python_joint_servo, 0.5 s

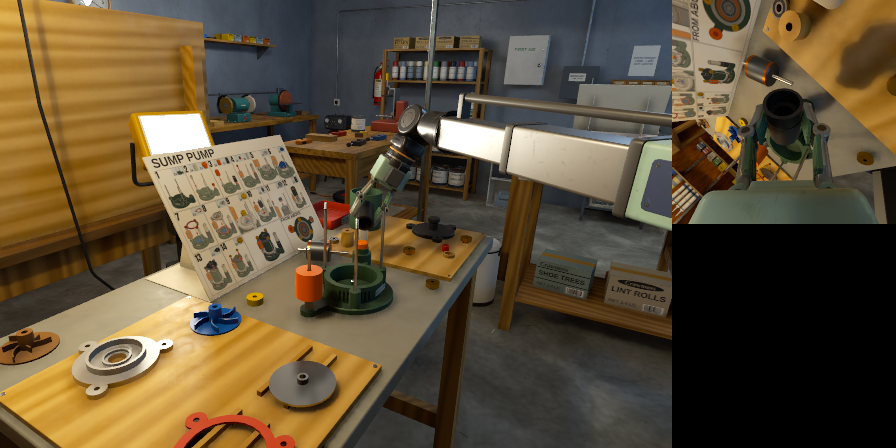R joints 33 92 176 149 27 -82 19, 800 -356 109, 39 29 -87, -70 -52 -49, 40. Torso joints 666. Base. Camera 372 487 406, 49 -81 -32, -86 -52 2
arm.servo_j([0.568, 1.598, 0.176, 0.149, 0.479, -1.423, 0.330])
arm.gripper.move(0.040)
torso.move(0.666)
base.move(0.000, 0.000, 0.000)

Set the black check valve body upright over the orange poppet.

arm.servo_j([0.591, 1.578, 0.154, 0.128, 0.647, -1.271, -0.087])
arm.gripper.move(0.026)
